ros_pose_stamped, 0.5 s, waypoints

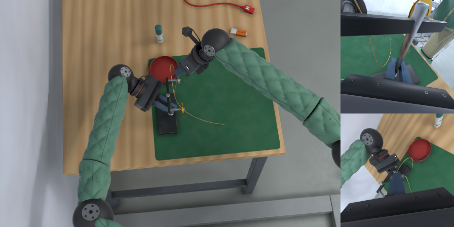R 931 390 200, -2 57 -82, 76 -53 -39, 0. L 856 422 64, -41 -79 -45, -89 46 0, 12. Camera 208 339 1688, 36 5 -93, -2 -100 -6
right_pose: {position: {x: 0.9306, y: 0.3899, z: 0.2001}, orientation: {x: -0.866, y: -0.399, z: -0.115, w: 0.277}}
right_gripper: {position: 0.0000}
left_pose: {position: {x: 0.8557, y: 0.4219, z: 0.0644}, orientation: {x: 0.445, y: -0.728, z: 0.272, w: 0.446}}
left_gripper: {position: 0.0117}

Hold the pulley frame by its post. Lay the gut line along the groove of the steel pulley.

right_pose: {position: {x: 0.9203, y: 0.3862, z: 0.2072}, orientation: {x: -0.866, y: -0.399, z: -0.115, w: 0.277}}
right_gripper: {position: 0.0012}
left_pose: {position: {x: 0.8555, y: 0.4217, z: 0.0644}, orientation: {x: 0.445, y: -0.727, z: 0.271, w: 0.446}}
left_gripper: {position: 0.0000}
